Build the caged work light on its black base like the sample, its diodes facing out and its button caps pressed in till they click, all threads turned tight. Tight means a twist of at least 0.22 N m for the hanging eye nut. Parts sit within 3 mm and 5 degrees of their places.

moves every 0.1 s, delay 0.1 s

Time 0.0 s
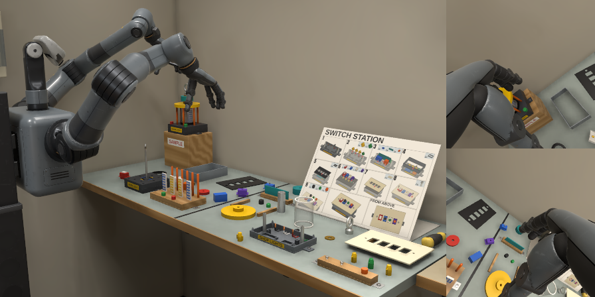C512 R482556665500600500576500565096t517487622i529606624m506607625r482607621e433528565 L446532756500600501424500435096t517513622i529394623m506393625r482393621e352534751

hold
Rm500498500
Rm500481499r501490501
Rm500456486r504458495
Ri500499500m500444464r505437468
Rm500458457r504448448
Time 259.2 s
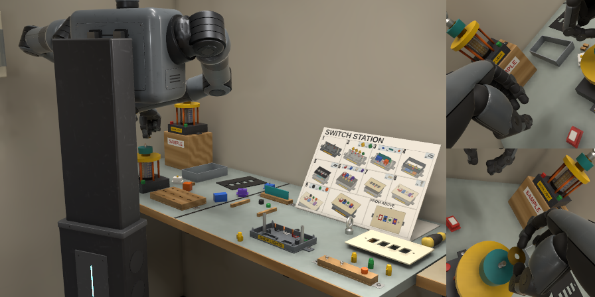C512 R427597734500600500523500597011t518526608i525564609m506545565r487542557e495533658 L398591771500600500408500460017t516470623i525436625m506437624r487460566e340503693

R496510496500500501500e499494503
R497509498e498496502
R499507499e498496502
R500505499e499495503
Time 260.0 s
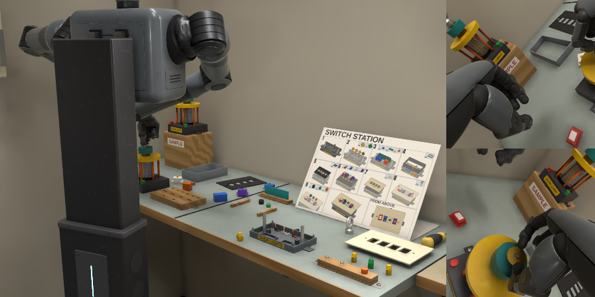C512 R425602733499600500523500597011t518526608i525564609m506545565r487542557e494529660 L398591771500600500408500460017t516470623i525436625m506437624r487460566e340503693

hold
hold
R500503499
R500505499
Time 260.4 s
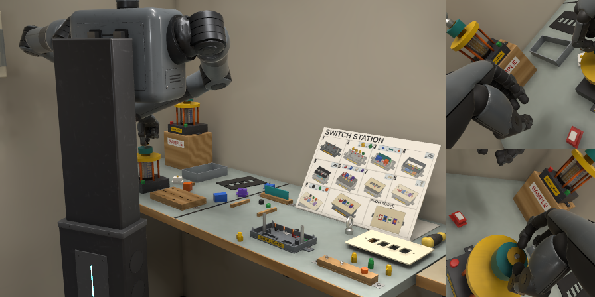C512 R425603733499600500523500597011t518526608i525564609m506545565r487542557e494530660 L398591771500600500408500460017t516470623i525436625m506437624r487460566e340503693

R500505500
R500504500
hold
hold
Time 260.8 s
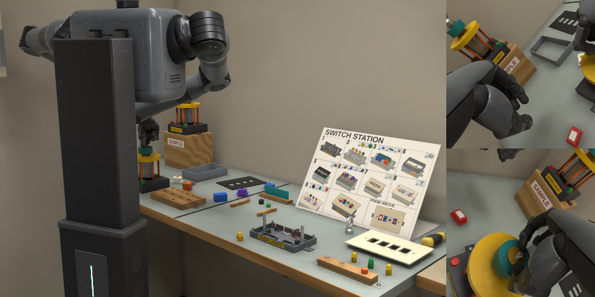C512 R425604733499600500523500597011t518526608i525564609m506545565r487542557e493530660 L398591771500600500408500460017t516470623i525436625m506437624r487460566e340503693

R500500500
hold
Rt500502499i500496499
Rt500501500i500499500
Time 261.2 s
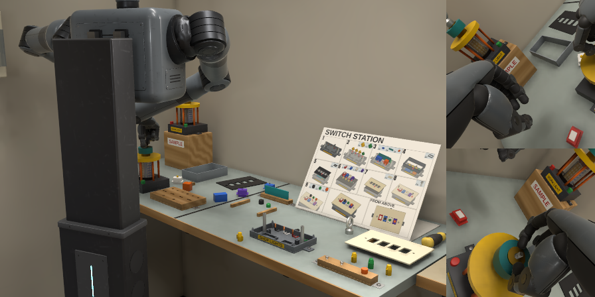C512 R425604733499600500523500597011t518526608i525564609m506545565r487542557e493530660 L398591771500600500408500460017t516470623i525436625m506437624r487460566e340503693

Rt500499500i500501500
Rt500498500i500502500
Rt500497500i500503500
Rt500493501i501508500m500499504r500499504
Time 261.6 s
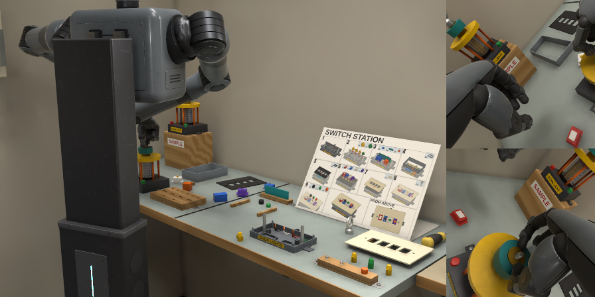C512 R425604733499600500523500597014t518524608i526566610m506545565r487542557e493531660 L398591771500600500408500460017t516470623i525436625m506437624r487460566e340503693

Rt500493499i501509499m500499507r500498506
Rt500496499m500499507r500498506
Rm500500506r500499505
hold
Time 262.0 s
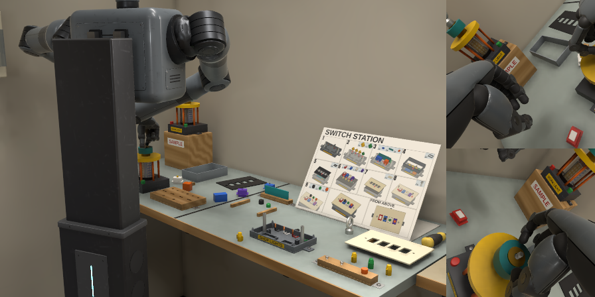C512 R425604733499600500523500597024t518518608i526574609m506543572r487540564e493531660 L398591771500600500408500460017t516470623i525436625m506437624r487460566e340503693

R500499499r500500502
R501494499
R503489498m500500501r500500501
R509490493500501501500
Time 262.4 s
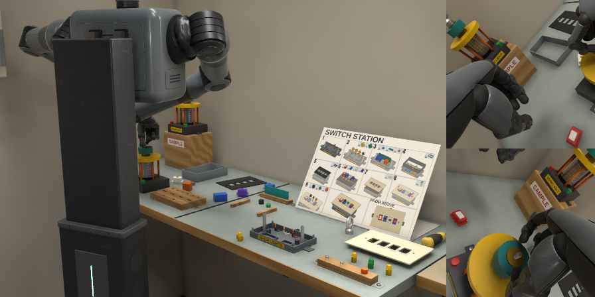C512 R426602733499600500523500597024t518519607i527575609m506543574r487540566e495530660 L398591771500600500408500460017t516470623i525436625m506437624r487460566e340503693

R515493486501502501500
R525495478501503501500e534498494
R532496471500503502500e542497491
R531497472500503502500
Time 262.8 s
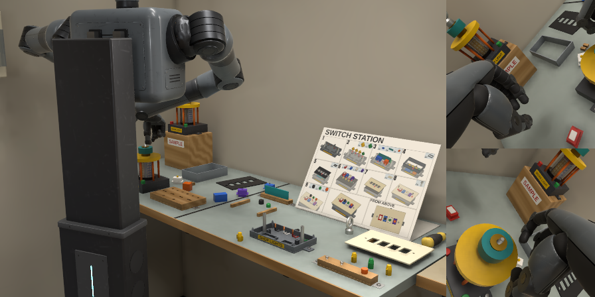C512 R435599724496600501527500596024t518519607i527575609m506543575r487540567e509529658 L398591771500600500408500460017t516470623i525436625m506437624r487460566e340503693

R526498477500503501500
R518499484
R511501489499501500500
R504501495
